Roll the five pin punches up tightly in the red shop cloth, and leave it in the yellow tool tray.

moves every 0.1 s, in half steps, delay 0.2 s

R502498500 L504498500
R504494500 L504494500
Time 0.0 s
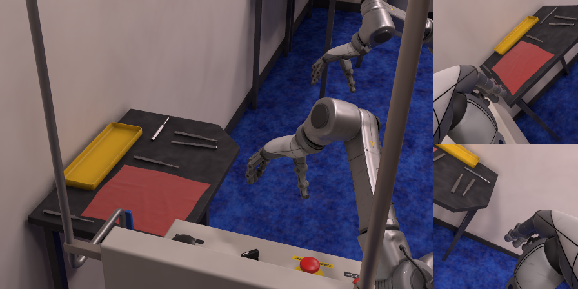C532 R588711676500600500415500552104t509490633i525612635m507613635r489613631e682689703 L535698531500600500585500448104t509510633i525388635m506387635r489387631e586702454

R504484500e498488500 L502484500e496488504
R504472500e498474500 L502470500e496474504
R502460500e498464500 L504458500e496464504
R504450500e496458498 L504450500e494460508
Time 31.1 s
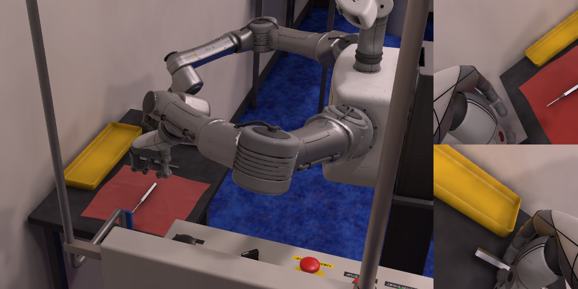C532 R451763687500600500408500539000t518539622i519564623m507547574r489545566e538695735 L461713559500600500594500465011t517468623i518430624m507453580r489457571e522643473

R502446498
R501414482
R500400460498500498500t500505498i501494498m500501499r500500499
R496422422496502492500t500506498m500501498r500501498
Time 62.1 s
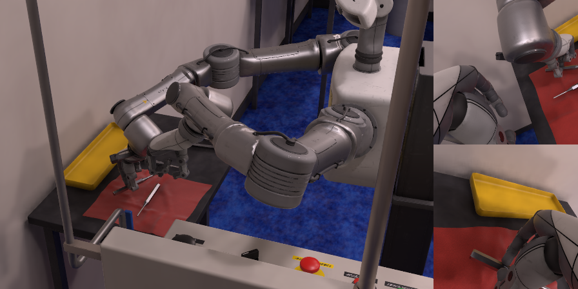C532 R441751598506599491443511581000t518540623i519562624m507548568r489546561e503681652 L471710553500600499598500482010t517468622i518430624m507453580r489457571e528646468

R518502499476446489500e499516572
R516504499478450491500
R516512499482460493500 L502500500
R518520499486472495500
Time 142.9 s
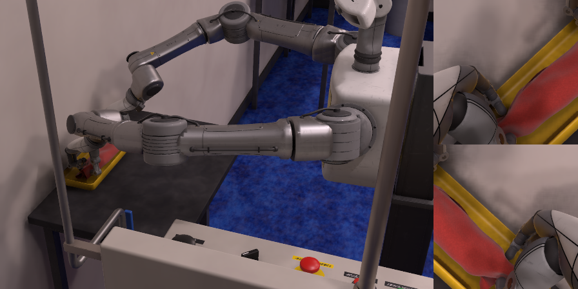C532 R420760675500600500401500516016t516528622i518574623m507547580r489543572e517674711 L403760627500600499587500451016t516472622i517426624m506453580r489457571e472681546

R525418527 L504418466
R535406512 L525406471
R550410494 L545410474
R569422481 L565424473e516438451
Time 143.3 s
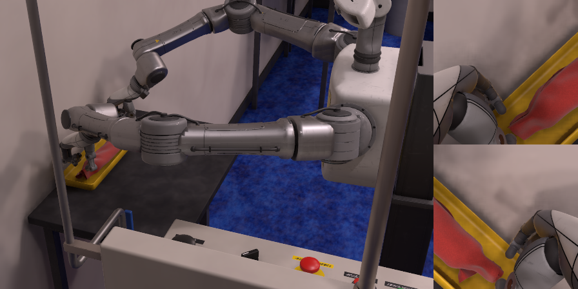C532 R424747682499600500401499516018t516527622i517575623m507547580r489543572e523664719 L403747620500600500587500451018t516473622i518425624m506453580r489457572e474671537

R583436474 L581436472e520440449
R588444470e537446520 L589444472e524446449
R588448470e535450516 L589448472
R577454474e531458513 L579454474
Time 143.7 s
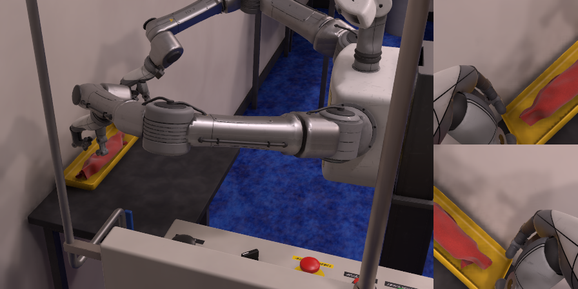C532 R440731678499600500401499516018t516527622i517575623m507547580r489543572e532650725 L417731614499600500587501452018t516473622i517425624m506453580r489457572e478657524

R567460477 L567462477
R551470482 L553472484
R539478488 L539478490
R522488493 L522486495
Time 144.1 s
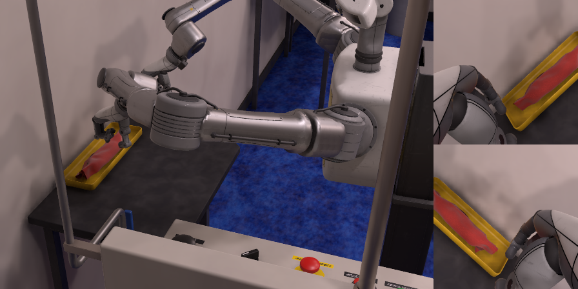C532 R455722672499600500401499516018t516527622i517575623m507547580r489543572e539642728 L432722608499600500587501452018t516473622i518425624m506453580r489457572e483649515

hold
R502498498
L502500500
hold
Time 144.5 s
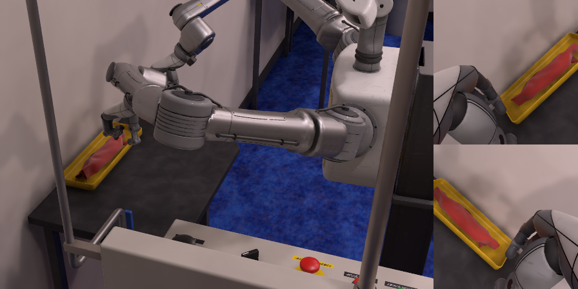C532 R459720671500600500401500516018t516527622i517575623m507547580r489543572e540641728 L436720607500600500587500451018t516473622i518425624m506453580r489457572e484648514

hold
hold
hold
hold
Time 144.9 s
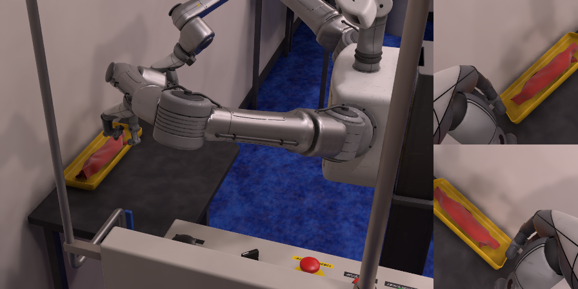C532 R459720671500600500401500516018t516527622i517575623m507547580r489543572e540641728 L436720607500600500587500451018t516473622i518425624m506453580r489457572e484648514

hold
hold
hold
hold
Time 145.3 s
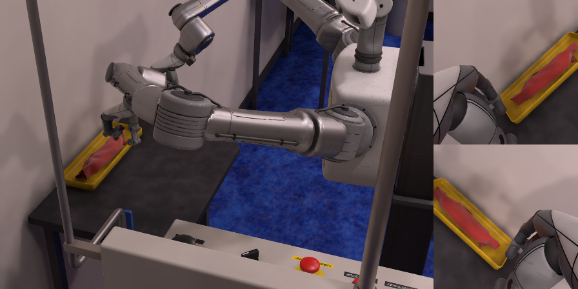C532 R458720671500600500401500516018t516527622i517575623m507547580r489543572e540641728 L436720607500600500587500451018t516473622i518425624m506453580r489457572e484648514

done
